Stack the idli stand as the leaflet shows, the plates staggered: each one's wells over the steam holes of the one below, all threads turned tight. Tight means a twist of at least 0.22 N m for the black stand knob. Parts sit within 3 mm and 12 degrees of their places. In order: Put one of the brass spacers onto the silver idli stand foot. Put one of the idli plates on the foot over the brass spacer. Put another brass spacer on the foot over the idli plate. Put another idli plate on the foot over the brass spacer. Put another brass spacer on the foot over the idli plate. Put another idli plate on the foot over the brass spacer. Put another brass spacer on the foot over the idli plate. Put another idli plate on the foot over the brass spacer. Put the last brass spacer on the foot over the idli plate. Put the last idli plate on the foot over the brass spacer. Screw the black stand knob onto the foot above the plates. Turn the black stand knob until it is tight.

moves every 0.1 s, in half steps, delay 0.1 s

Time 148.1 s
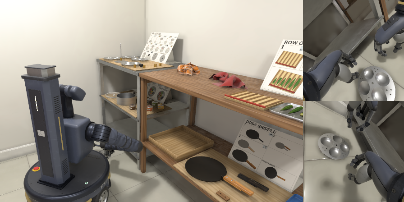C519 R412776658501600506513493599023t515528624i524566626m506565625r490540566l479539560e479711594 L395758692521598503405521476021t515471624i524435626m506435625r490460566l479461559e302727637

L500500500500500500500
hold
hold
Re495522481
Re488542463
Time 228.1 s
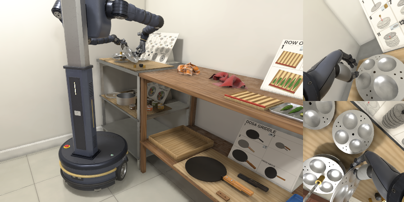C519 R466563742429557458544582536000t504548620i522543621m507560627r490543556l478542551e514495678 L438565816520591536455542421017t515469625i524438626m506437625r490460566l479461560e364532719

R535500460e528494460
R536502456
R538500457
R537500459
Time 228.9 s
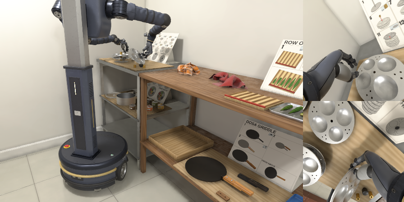C519 R481564725429557458544582536000t504548620i522543621m507560627r490543556l478542551e525493661 L438565816520591537455542421017t515469625i524438626m506437625r490460566l479461560e364531719

R513516501501500498500
R509516504
R507516503501500498500
R507518503501500498500i497492496m497469478
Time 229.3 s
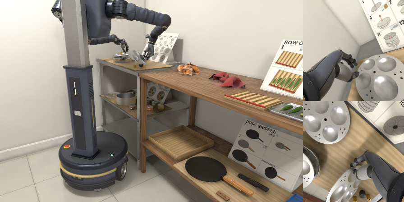C519 R485568724429557459545582537000t505548620i523546622m507559627r490543556l478542551e525494660 L438565816520591537455542421017t515469625i524438626m506437625r490460566l479461560e364531719

R508516501501500498500t524529483m498471480
R506510502t523523488i497493497m498474483l500500499
Rt523527484i496490494m498472481
Rt521522489i496492496m499475485
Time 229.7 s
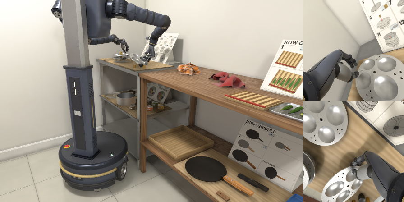C519 R486571725430558459546581537000t507547621i524549624m506559627r490543556l478542551e525495660 L438565816520591537455542421017t515469625i524438626m506437625r490460566l479461560e364531719

Ri496490495m499476485
Rt513518492i497491496m499482490
Rt502509497i499495498m500496498
R498500499501498498500t492503498i500497498m501509504
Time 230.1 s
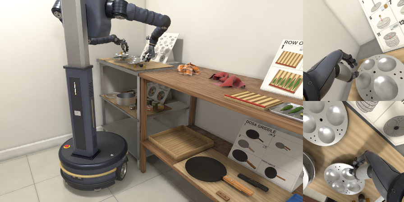C519 R486571725430558459546581537000t519541624i524555626m505550622r490543556l478542550e525495660 L438565816520591537455542421017t515469625i524438626m506437625r490460566l479461560e364531719

R498500499501496498500t492502498i500498498m502510504
R498500499501494498500t493501498i500500499m501508502
R498500499t497499499i500502500m500506501
R498500499500496500500t501491500i501508500m500505500r500498504l501498502
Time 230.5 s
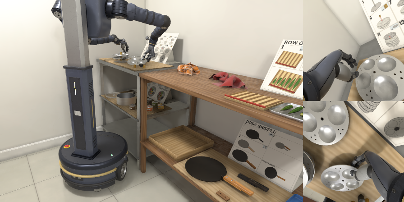C519 R486572725432560457546580539001t511541623i525555625m506560626r490543556l478542550e525495661 L438565816520591537455542421017t515469625i524438626m506437625r490460566l479461560e364531719

R498500499502494501500t504490501i500509500m500502499r500499503l501498505
R498500499503496499500t504492501i499508500r500498507l500499504
R498500499501498498500t503497501m501499499r500500504l500499506
Rt502499501i498500501m501498500
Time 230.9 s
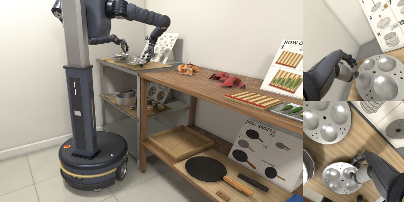C519 R486572725433560456545579541017t513532623i525564625m506565626r490542560l478540554e525495661 L438565816520591537455542421017t515469625i524438626m506437625r490460566l479461560e364531719

Ri499498501r500500502l501500504
Rr500500502l501500502
Rm500498499r500500502
Rr500500502
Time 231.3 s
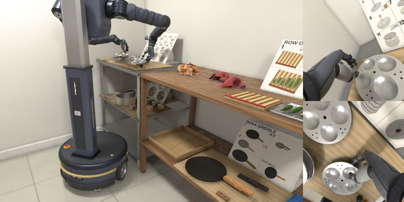C519 R486572725434560455545579541018t515531624i524564626m507564626r490541564l478539559e524495661 L438565816520591537455542421017t515469625i524438626m506437625r490460566l479461560e364531719

Rm499498499r500499501
Rm499498499
Rr500499501
L502496494500502500500t500505500i500495500m500495500
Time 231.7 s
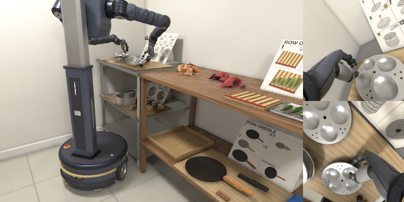C519 R486572725434560456545579541017t515531624i524563626m506563625r490541565l479539560e524495661 L438565816520591537455542421017t515469625i524438626m506437625r490460566l479461560e364531719

L506484479500508500500t500506500i500493500m500494500
L510468457500516500500
L517446429500526500500
L523432408497534501500
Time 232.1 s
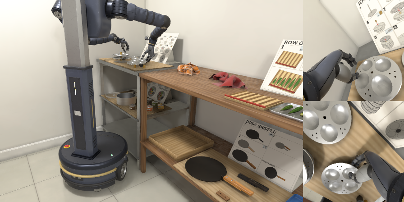C519 R486572725434560455545579541017t515531624i524563626m506563625r490540566l479539560e524495661 L440561811523591535451542424028t515475625i524432626m506432625r490460566l479461560e361534718

Rm501499500 L528422395497540501500e442494516
L530422389497542501500e448484525
R500500500 L531428387497542503500e461480524
L532438384497544503500e474478522
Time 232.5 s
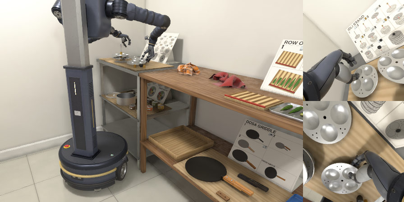C519 R486572724434560456545579541017t515531624i524563626m507563625r490540566l479539560e524495661 L446545789531591527431541440029t515475625i524431626m506431625r490460566l479461560e350534720

L533450380497546503500e483482517
L535468376497548503500
L536486374497550501500
Rm499499500 L536504374497548501500e502494505
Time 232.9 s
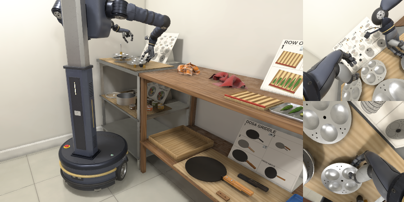C519 R486572724434560455545579541017t515531624i524563626m507563625r490540566l479539560e525495661 L453534762535592515414538466029t515475625i524431626m506431625r490460566l479461560e346531723

Rm499499499 L536524374497548503500
L536540379497546503500
L535556381499546502500
L534568384499544502500
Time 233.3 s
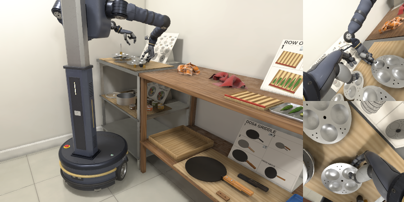C519 R486572725434560455545579541017t515531624i524563626m506563625r490540566l479539560e525495661 L461539734536593501407536499029t515475625i524431626m506431625r490460566l479461560e348532722

L532574390499542502500
Rm500499500 L530578396499540502500
L530574400499538502500
L526564409499532502500
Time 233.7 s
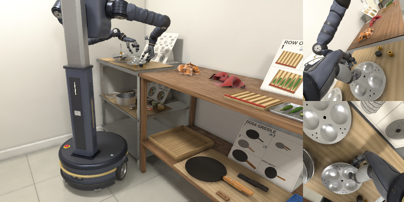C519 R486572724434560456545579541017t515531624i524563626m506563625r490540566l479539560e525495661 L468555709533594490411535529029t515475625i524431626m506431625r490460566l479461560e354537716

L519546434500524500500
L511528459500516500500
L503512480
L500504494500502500500
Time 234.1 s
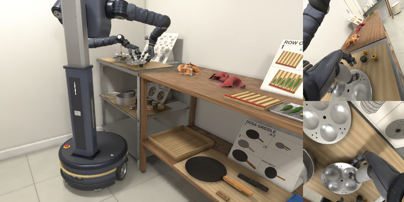C519 R486572724434560456545579541017t515531624i524563626m506563625r490540566l479539560e525495661 L472566693530594484418534546029t515475625i524431626m506431625r490460566l479461560e361540712

hold
hold
hold
Rm501499500
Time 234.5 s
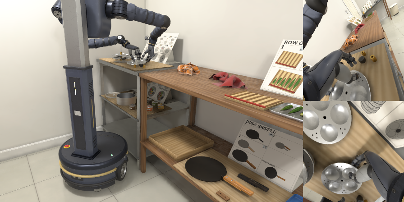C519 R486572725434560456545579541017t515531624i524563626m506563625r490540566l479539560e525495661 L472567693529594483418534546029t515475625i524431626m506431625r490460566l479461560e361540711

Rt500497500i500502500m501502500 L500502500
R500500500500498500500 L498514499
Rm500502500 L498526499
L498528499
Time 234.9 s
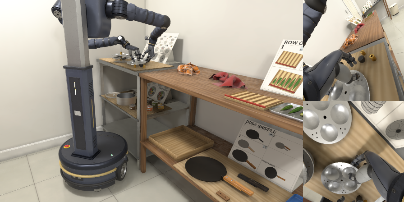C519 R486572725434560455545579541022t514528624i524565626m507566625r490540566l479539560e524495661 L472569693529594483418534546029t515475625i524431626m506431625r490460566l479461560e361540711

R499498497502502501500 L499524497
R500498494507504505500e509492482 L499522497
R502500490512504509500 L498520499
R502500488513502509500 L500516500
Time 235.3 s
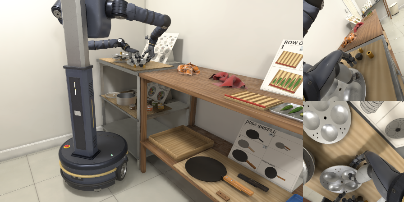C519 R486572724432560458543579543023t514528624i524565626m507566626r490540566l479539560e525495660 L472574692530594483418534546027t516473624i524431626m506431625r490460566l479461560e361542709

R504500489512502507500
R504500495 Lt499505501
R503500499502502501500 Lt499506501
Lt498507501
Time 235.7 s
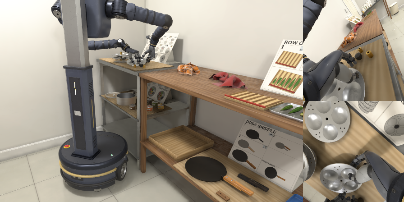C519 R486572722429560463541577548023t514528624i524565626m507566626r490540566l479539560e528495654 L472574692530594484418534546025t516471624i524431626m506431625r490460566l479461560e361542709

Lt498508501
R501500503500498500500t501506500i500493500m499494500 Lt498504501i500502500m500501500
R499502502500496500500 L499508502498498499500t500493498i499506498m500505498r500499499l500500499
R497502501502496501500t500506500i500493500m500494500 Lt501481494i499512497m499511496r500500497l501500497
Rt500505500i500493500m500494500 L499508502500500500500t503471488i498516495m499515494
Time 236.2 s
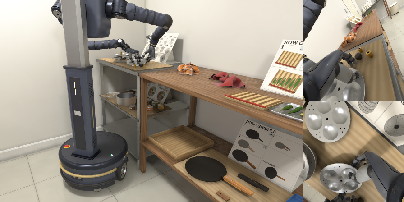C519 R486572722430560463540577549014t515532625i524560626m506562626r490540566l479539560e528495654 L472574692530594483418534546022t516470623i524433625m506433625r490460566l479461560e361542709

R500500500500502500500t500504500i500498499m500494500 L501502498500502500500t502478491r500500497l501499497
Rt500505500m500494500 L501498498t498517507i501493503m501493504r500500499l500500499
Rt500505500m500494499 Lt498521508r500500502l500500502
Rt500505500m500499499 Lr500500502l500501502
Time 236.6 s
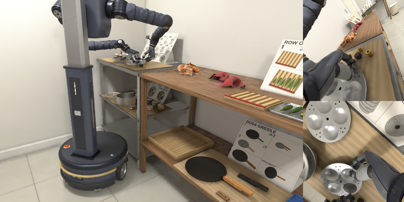C519 R486572722429561463540577549003t515537625i524556625m506555626r490540566l479539560e528495654 L472575692530594483418534546000t517452618i523442623m506444621r490460563l479461556e361542708

Rt501509497i499496499m500495497r500500499 Lt499513503r500500502l500500502
Rt502521491i498490497m499488494r500500497l500501498 Lt499513503r500500502l500500502
Rt504531484i497485494m498482490l501500497 Lt499514503
Rt505534481i497484493m498480489r500500497l501500497 Lt499515503
